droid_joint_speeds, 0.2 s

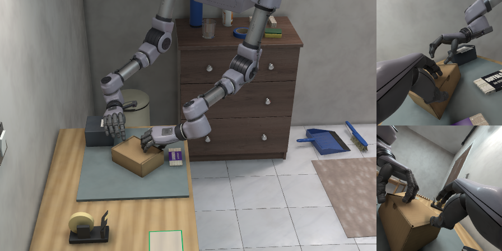R joints 12 4 64 100 -50 -95, 547 -75 107, 43 63 -65, 55 39 74, 45, tips 16 18 124, 23 78 125, 5 79 125, -14 79 122, -35 79 110. L joints 9 -6 75 57 -61 -63, 489 29 79, 5 -50 -87, -63 65 -41, 44, tips 15 -17 125, 23 -76 125, 5 -77 125, -13 -77 122, -34 -77 110. Torso joints 625. Base. Camera 1733 1215 1261, -65 -53 -54, -63 78 0

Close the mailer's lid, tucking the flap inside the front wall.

[0.00, 0.00, 0.00, 0.00, 0.00, 0.00, 0.40, 0.001, -0.006, -0.002, 0.000, 0.000, 0.000, 0.000, 0.000, 0.000, 0.000, 0.000, 0.000, 0.000, 0.000, 0.000, 0.02, 0.00, -0.05, 0.02, 0.02, -0.04, 0.54, 0.000, 0.000, 0.000, 0.000, 0.000, 0.000, 0.000, 0.000, 0.000, 0.000, 0.000, 0.000, 0.000, 0.000, 0.000, 0.000, 0.000, 0.000, 0.00]
